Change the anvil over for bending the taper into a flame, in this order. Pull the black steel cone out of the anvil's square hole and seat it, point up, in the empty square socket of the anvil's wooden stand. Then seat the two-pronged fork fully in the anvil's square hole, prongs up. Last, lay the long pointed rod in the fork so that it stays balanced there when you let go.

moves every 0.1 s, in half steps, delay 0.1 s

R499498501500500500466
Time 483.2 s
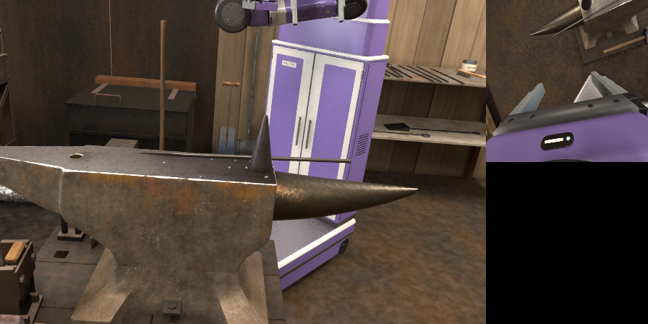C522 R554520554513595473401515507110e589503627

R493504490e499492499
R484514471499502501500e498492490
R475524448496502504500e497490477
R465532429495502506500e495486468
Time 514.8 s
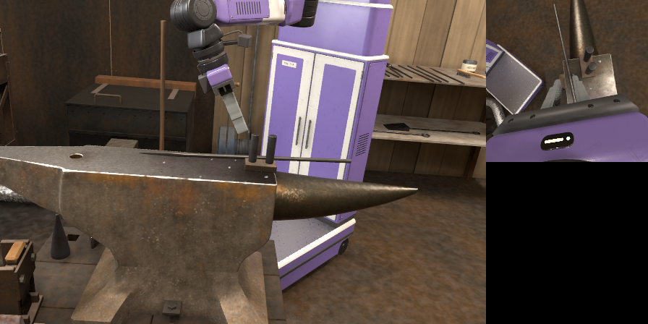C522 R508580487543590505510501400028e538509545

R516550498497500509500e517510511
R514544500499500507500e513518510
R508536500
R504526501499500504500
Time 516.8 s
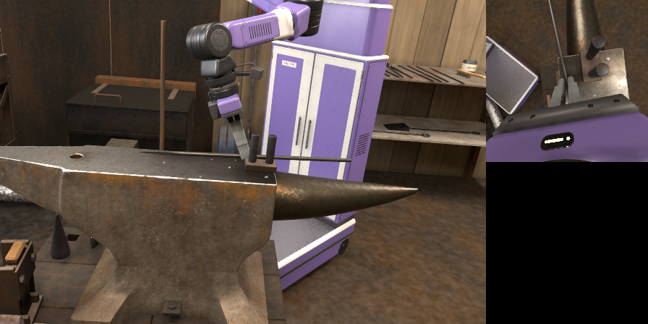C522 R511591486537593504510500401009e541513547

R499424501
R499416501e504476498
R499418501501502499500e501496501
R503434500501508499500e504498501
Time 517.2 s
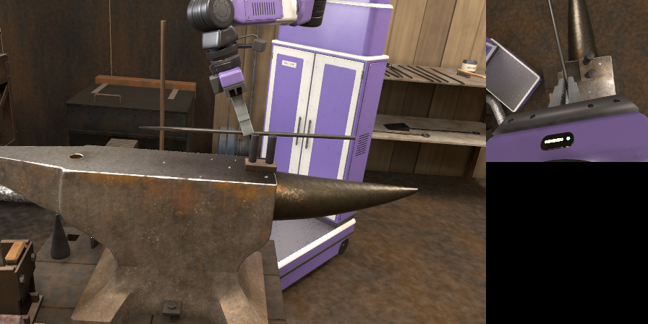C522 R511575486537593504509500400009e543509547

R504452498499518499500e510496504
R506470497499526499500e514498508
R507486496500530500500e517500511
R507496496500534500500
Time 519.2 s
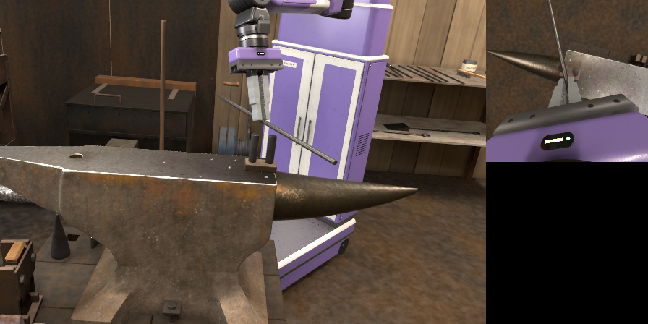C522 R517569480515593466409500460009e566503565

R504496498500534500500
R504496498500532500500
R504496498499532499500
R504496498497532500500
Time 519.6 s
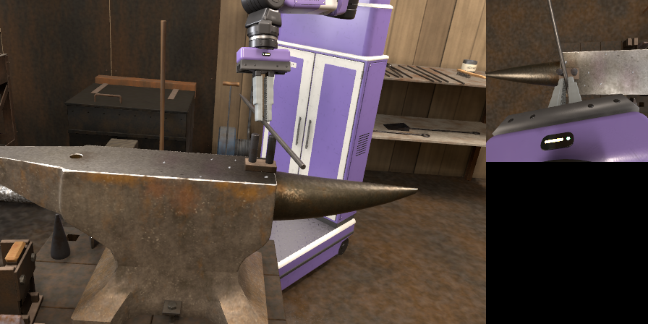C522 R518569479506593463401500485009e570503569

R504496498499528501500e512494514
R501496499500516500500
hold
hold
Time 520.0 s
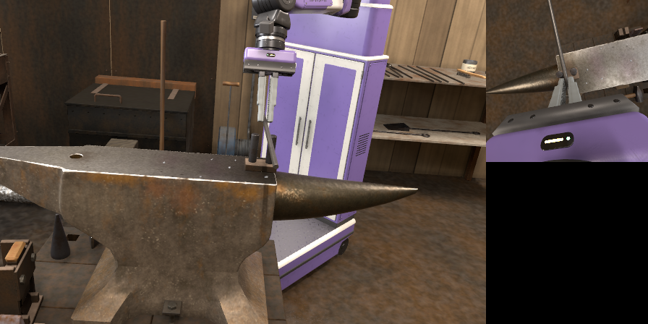C522 R519569479501593463400500499009e571503571

hold
R499516501
R497536503
R497546503
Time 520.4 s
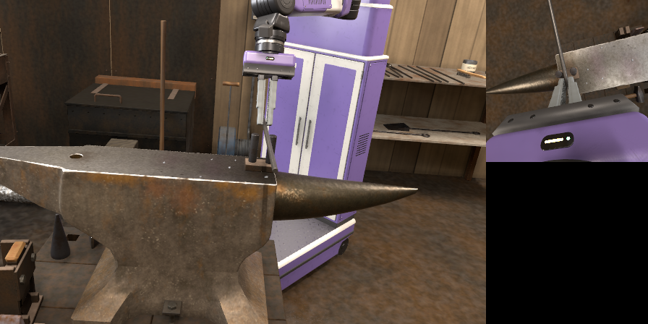C522 R519574479501593463400500499009e571505571

R499548501
R499550501
R500544503
R500530503
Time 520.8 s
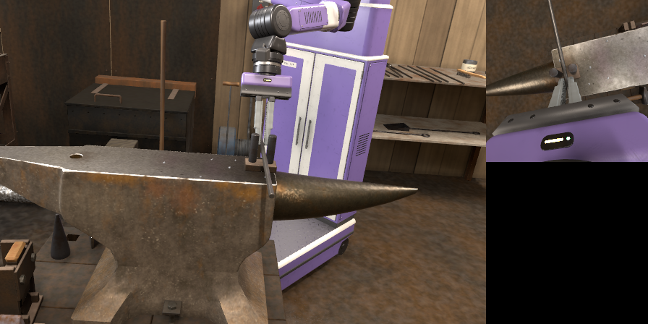C522 R519586479501593463400500499009e570512572

R500516503
R499510501
R499508501
hold
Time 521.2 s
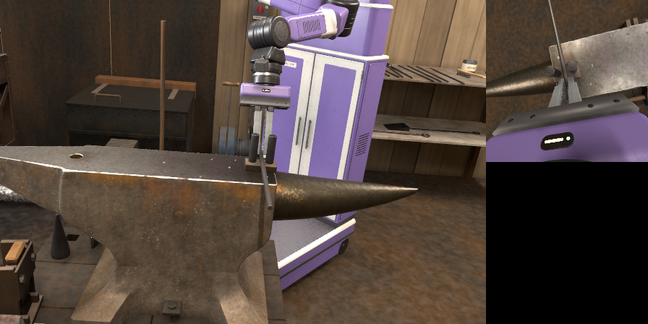C522 R519589479501593463400500499009e569515572

hold
hold
R500496500500502500540
R500496500500502500540
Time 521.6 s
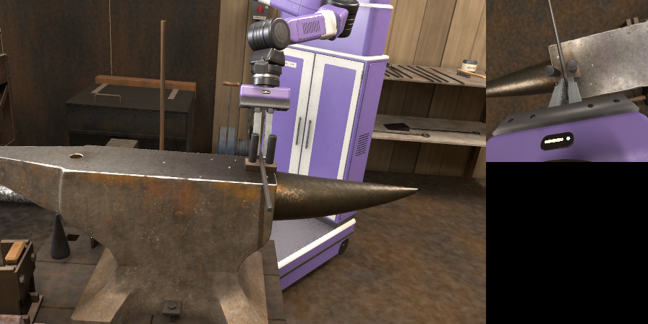C522 R519590479500593463400500499009e569515572

R499496501499500501540
R500496503500500500535
R500498503500500500500
hold
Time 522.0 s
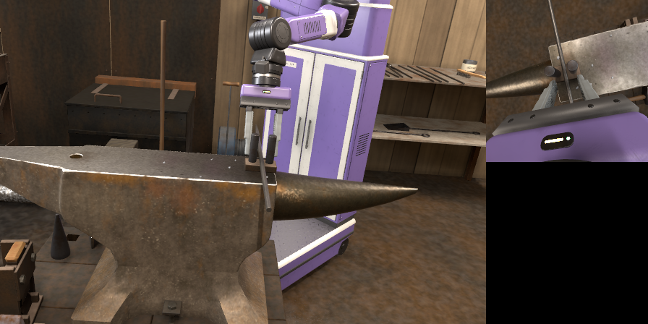C522 R519589479500593463400500499050e569515572

R499490507
R499474513
R499456516
R498444517
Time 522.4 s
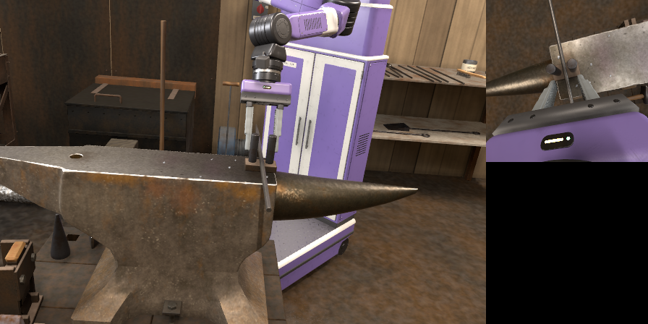C522 R519584481500593462400500499050e571512573

R500432514499500499500
R500424511496500499500e511454505
R499420507494500500500
R499422504496500502500
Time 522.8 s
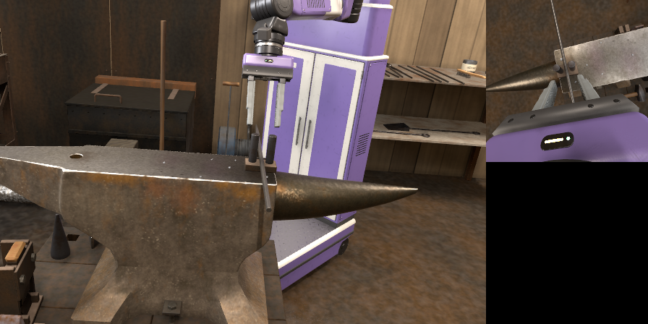C522 R519569483500591459400500499050e574503575

R500434503497500500500
R499452501497500500500
R499470501
hold
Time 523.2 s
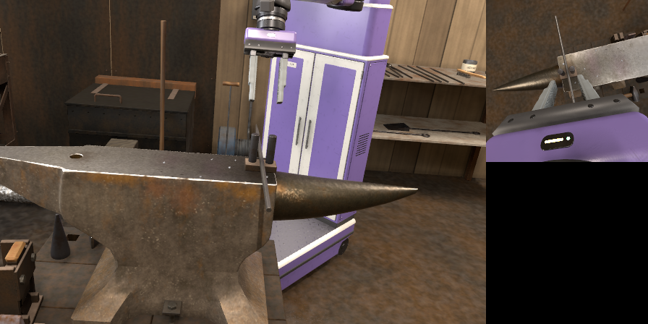C522 R519558483500591458400500499050e575498576

hold
hold
hold
hold
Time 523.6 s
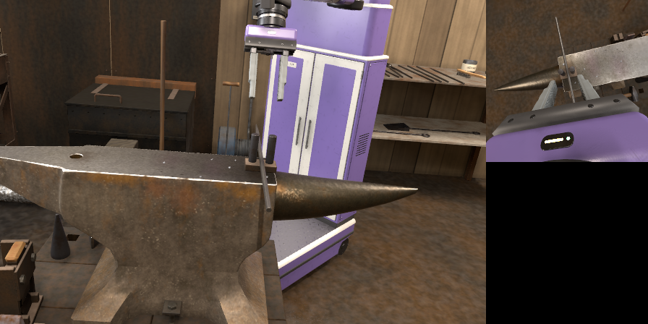C522 R519558483500591458400500499050e575498576

hold
hold
hold
hold
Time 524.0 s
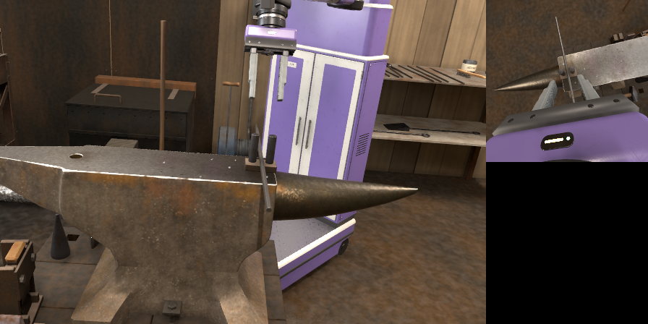C522 R519558483500591458400500499050e575498576

hold
hold
hold
hold
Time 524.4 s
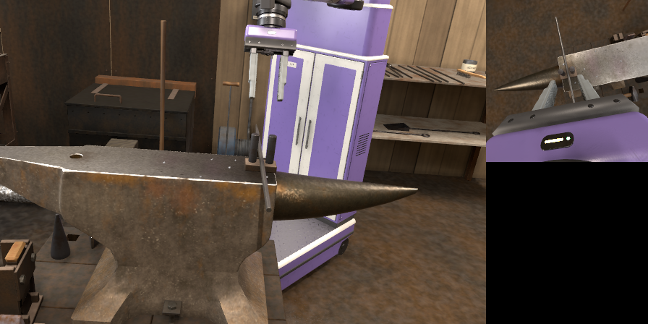C522 R519558483500591458400500499050e575498576

hold
hold
hold
hold
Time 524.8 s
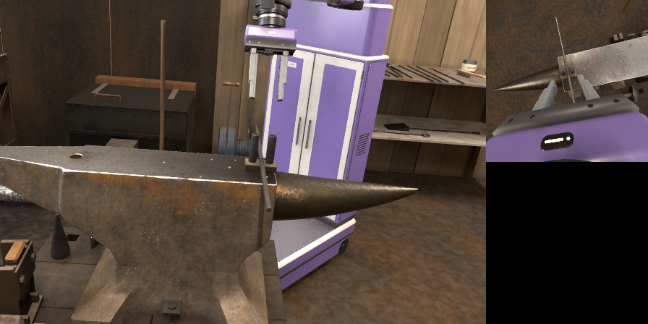C522 R519558483500591458400500499050e575498576

done
